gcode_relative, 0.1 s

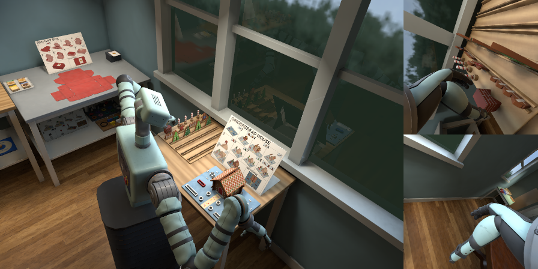R 307 -516 278, 0 0 -100, 70 -71 0, 81, tips 13 -10 103, 18 89 104, 3 90 105. L 323 526 80, -10 33 -94, -96 -27 1, 60, tips 12 -3 105, 18 -75 105, 3 -75 105. Base. Camera -182 -951 1297, 35 68 -64, 91 -42 5

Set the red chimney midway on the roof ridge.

T1 G91 G1 X0.1 Y-0.3 Z-0.1
T2 G91 G1 X-1.9 Y2.8 Z-9.5 A0.0 B0.0 C0.0 S59.4
